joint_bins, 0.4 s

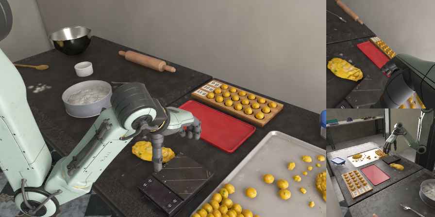R joints 64 -6 145 37 -111 -37, 330 -214 127, 7 -1 -100, 99 -8 7, 115, tips 20 -13 147, 27 123 150, 5 126 150, -17 126 145. Torso joints 538. Base. Camera -129 -488 614, 70 44 -56, 49 -87 -7

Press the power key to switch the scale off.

done
